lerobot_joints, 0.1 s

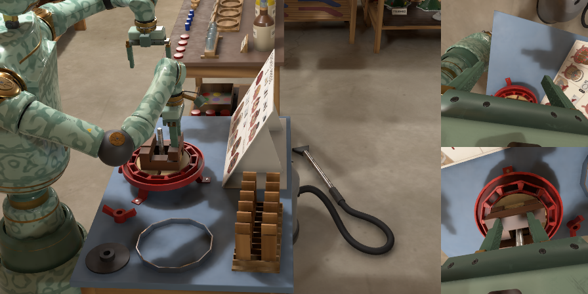R joints 72 16 -63 92 118 -139 126, 488 -57 952, 0 0 -100, -12 -99 0, 47. L joints 98 57 -78 122 -127 125 105, 407 243 1056, 0 0 -100, 99 -11 0, 110. Torso joints 321. Base. Camera 602 -1648 1915, 1 85 -53, 100 -4 -4
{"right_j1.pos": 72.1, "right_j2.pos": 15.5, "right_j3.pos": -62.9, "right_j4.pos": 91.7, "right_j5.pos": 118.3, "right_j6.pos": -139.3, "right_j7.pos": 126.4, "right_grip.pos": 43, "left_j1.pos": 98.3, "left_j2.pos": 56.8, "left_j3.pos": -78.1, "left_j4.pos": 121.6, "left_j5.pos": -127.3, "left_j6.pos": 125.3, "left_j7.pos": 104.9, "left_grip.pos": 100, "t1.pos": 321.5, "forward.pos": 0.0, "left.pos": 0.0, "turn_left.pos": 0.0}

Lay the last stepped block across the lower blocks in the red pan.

{"right_j1.pos": 71.3, "right_j2.pos": 15.6, "right_j3.pos": -62.8, "right_j4.pos": 91.9, "right_j5.pos": 117.4, "right_j6.pos": -138.9, "right_j7.pos": 125.9, "right_grip.pos": 34, "left_j1.pos": 98.3, "left_j2.pos": 56.8, "left_j3.pos": -78.1, "left_j4.pos": 121.6, "left_j5.pos": -127.3, "left_j6.pos": 125.3, "left_j7.pos": 104.9, "left_grip.pos": 100, "t1.pos": 321.6, "forward.pos": 0.0, "left.pos": 0.0, "turn_left.pos": 0.0}
